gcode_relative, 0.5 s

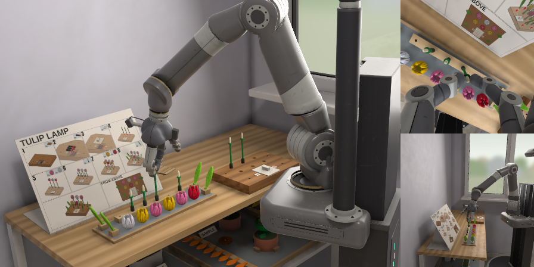R 558 31 939, 22 -7 -97, 15 -98 11, 7, tips 0 -16 176, 30 125 157, 0 14 178, -30 125 157. Base. Camera -342 1381 1608, 45 -83 -33, -89 -46 -6

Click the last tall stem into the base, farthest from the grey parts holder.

G91 G1 X0.0 Y0.2 Z0.0 A0.0 B0.0 C0.0 S0.0
M100 (thumb) 0.0 8.2 -3.6
M100 (index) 0.0 -6.1 4.7
M100 (middle) 0.0 -13.3 -6.0
M100 (ring) 0.0 -6.7 5.7
